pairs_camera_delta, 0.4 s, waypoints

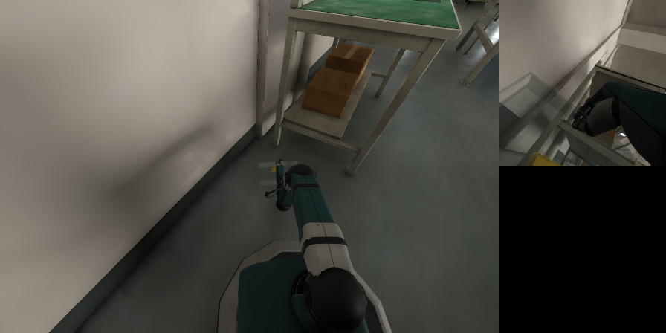R 161 -18 1063, 0 -58 82, 0 -82 -58, 0, tips 15 38 124, 21 50 125, 4 52 124. Base. Head 0 50. Camera 972, 0 -64 -77

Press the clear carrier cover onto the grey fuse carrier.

position x=-56 y=+1 z=+0 rotation rx=+1.0 ry=-3.0 rz=-3.7 grip=+1 thumb thumb_x=+2 thumb_y=+18 thumb_z=-7 index index_x=-1 index_y=-13 index_z=-6 middle middle_x=+0 middle_y=-3 middle_z=-2 | head pan=-0.1 tilt=+0.0
